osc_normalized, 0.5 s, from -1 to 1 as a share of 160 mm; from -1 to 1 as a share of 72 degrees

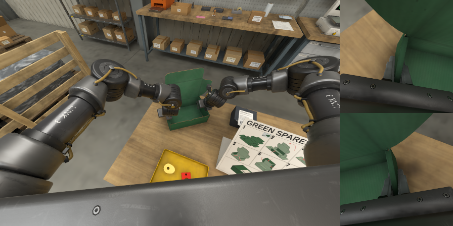R 590 -251 36, 49 9 -87, 17 -98 0, 9. L 549 -20 29, 47 8 -88, 18 -98 0, 9. Base. Head -5 55. Camera 115 -5 652, 57 -5 -82, -9 -100 0

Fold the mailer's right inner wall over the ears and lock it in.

[-0.004, -0.001, -0.085, 0.001, -0.005, -0.006, 0.85, 0.000, 0.000, 0.000, 0.000, 0.000, 0.000, 0.88, 0.000, 0.000, -0.001, 0.000, 0.000]
